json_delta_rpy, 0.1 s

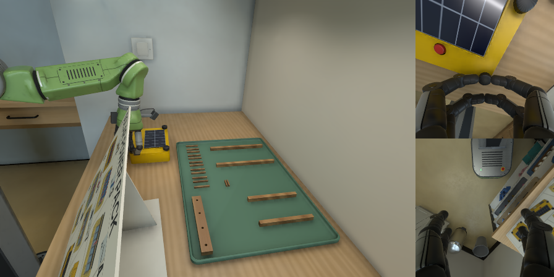R 377 -92 1058, 0 0 -100, 0 100 0, 126, tips 18 -74 147, 18 74 147, -18 74 147, -18 -74 147. L 169 448 844, -4 -15 -99, 97 -25 0, 17, tips 18 16 130, 18 -17 131, -18 -6 130, -18 6 130. Base. Camera 744 175 1237, -58 65 -49, 73 68 5

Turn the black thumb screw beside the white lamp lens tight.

{"left": {"grip": 0.17, "middle": {"middle_x": 0.0, "middle_y": -1.6, "middle_z": 1.0}, "ring": {"ring_x": 0.0, "ring_y": 1.5, "ring_z": 0.9}}}
